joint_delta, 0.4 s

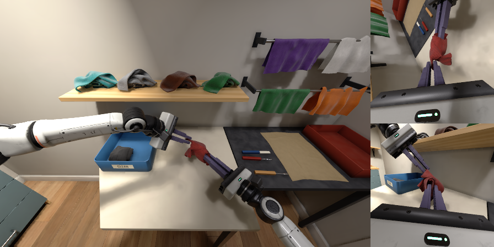R joints -10 28 -18 111 106 -14 101, 496 -97 130, 78 63 0, 62 -78 -7, 8. L joints 85 37 -94 102 -102 38 -58, 548 -11 181, 37 -62 -69, -65 35 -67, 9. Torso joints 394. Base. Head 0 38. Camera 156 0 576, 79 0 -61, 0 -100 0

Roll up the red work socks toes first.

R500499500500500500500499 L519531508529522524493529
